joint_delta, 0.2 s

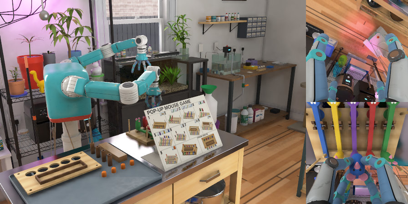R joints 69 61 -52 97 -91 101 74, 480 -294 1080, -1 1 -100, -91 42 1, 24, tips 0 -18 123, 19 0 124, 0 19 123, -18 0 124. L joints 106 30 -70 54 -78 105 -41, 542 94 1228, 0 0 -100, 0 -100 0, 126, tips 0 73 123, 73 0 123, 0 -73 123, -73 0 123. Torso joints 518. Base. Camera -111 -1872 1625, 33 90 -29, 94 -35 -2

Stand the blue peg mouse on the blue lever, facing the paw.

R560420457379479496469485t500514492i478499489m500481490r521500489 L502497507492496508497500 T494 B500500500
